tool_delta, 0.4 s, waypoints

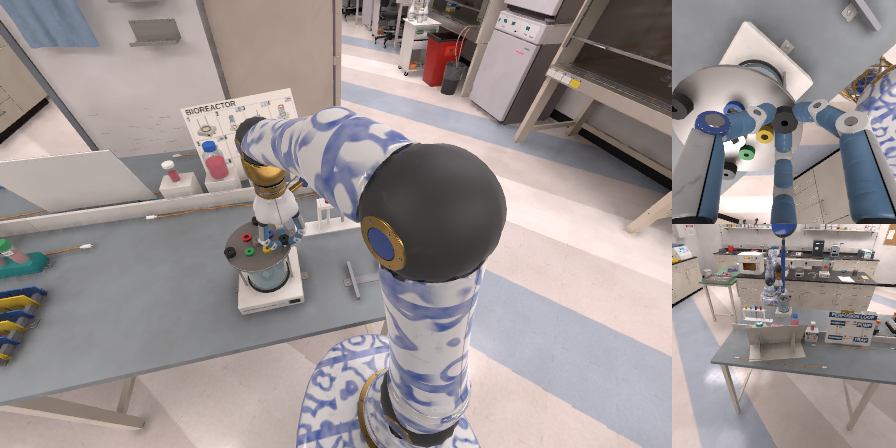R -122 476 384, 0 100 1, 39 0 -92, 18, tips 0 -17 146, 16 9 146, -15 8 145. Base. Head -12 48. Camera 690, 0 74 67, 100 0 0

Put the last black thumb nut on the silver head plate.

R499501504502503500485t500512494i485491491m514493493
